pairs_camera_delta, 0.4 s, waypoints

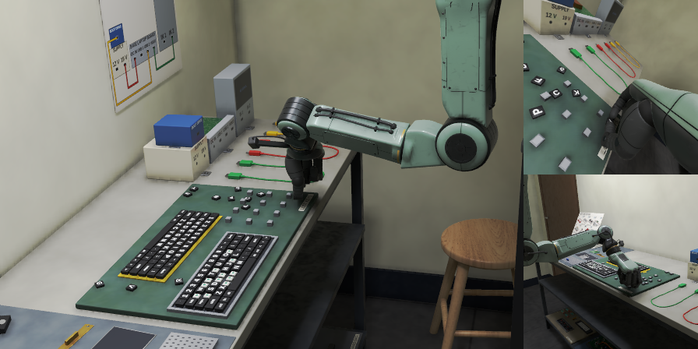R 90 48 1831, 7 92 39, 17 -39 90, 2, tips 22 40 129, 24 69 130, 8 52 82, -14 48 73. Camera 782, -7 -92 -39

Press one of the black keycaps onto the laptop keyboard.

position x=-27 y=-7 z=-23 rotation rx=-0.8 ry=-11.3 rz=-4.7 grip=-2 thumb thumb_x=+1 thumb_y=+6 thumb_z=-3 index index_x=+1 index_y=-6 index_z=-3 middle middle_x=+0 middle_y=+1 middle_z=-5 ring ring_x=+0 ring_y=+2 ring_z=-5
